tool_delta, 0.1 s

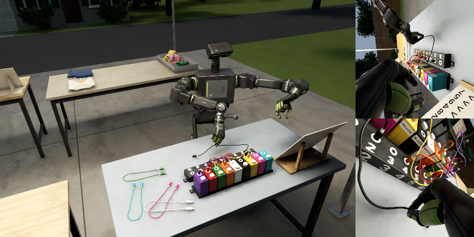R 206 867 1207, -28 96 -1, 4 0 -100, 0, tips 15 40 125, 17 49 125, 6 45 63, -10 43 56, -22 42 51. L 591 692 1221, -11 70 -70, 99 1 -15, 13, tips 15 -27 124, 15 -67 125, 6 -44 74, -10 -40 66, -22 -39 60. Base. Camera 935, -2 49 87, 100 4 0

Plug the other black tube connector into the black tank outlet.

R511499512499498499500t501515495i502487495m500500500r500500500l500500500 L500500500500500500499t500500500i500500500m500500500r500500500l500500499 B500500500
